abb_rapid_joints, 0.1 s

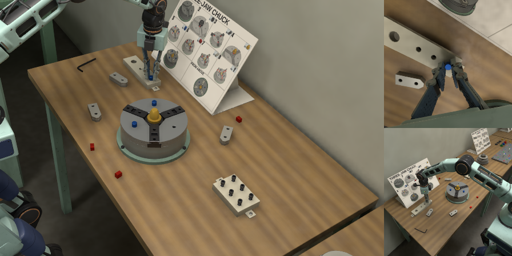R joints -12 62 3 62 -3 56 -29, 655 158 46, 0 0 -100, 71 -71 0, 15. Torso joints 395. Base. Camera -74 -1066 1049, 46 60 -66, 83 -55 8
MoveAbsJ [-12.4,61.6,3.2,62.0,-3.1,56.3,-29.4], vmax, fine, tool0;
g_MoveTo 14.7;
Set_torso [394.6];
Set_base [0.0,0.0,0.0];

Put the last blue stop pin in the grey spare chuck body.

MoveAbsJ [-12.4,60.9,3.2,62.2,-3.1,56.8,-29.4], vmax, fine, tool0;
g_MoveTo 0.0;
Set_base [0.2,0.1,0.0];
